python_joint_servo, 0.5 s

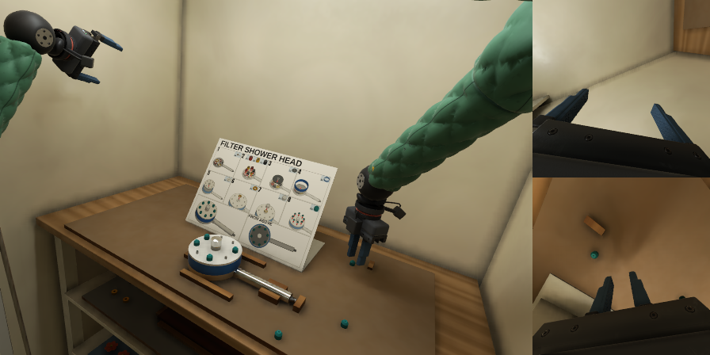R joints 56 98 -99 101 -95 46 75, 406 -793 79, 0 1 -100, -94 -35 0, 29. L joints 13 -5 -29 136 -11 -73 65, 664 -45 472, 93 -31 -22, 0 58 -82, 110. Torso joints 924. Base. Camera -244 -488 486, 95 -6 -32, -2 -99 12
right.servo_j([0.977, 1.702, -1.736, 1.765, -1.654, 0.811, 1.303])
right.gripper.move(0.029)
left.servo_j([0.231, -0.084, -0.504, 2.367, -0.185, -1.269, 1.131])
left.gripper.move(0.110)
torso.move(0.924)
base.move(0.000, 0.000, 0.000)

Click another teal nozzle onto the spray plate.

right.servo_j([0.969, 1.592, -1.709, 1.617, -1.609, 0.822, 1.285])
left.servo_j([0.229, -0.084, -0.505, 2.373, -0.186, -1.270, 1.131])
base.move(0.000, 0.000, -0.001)
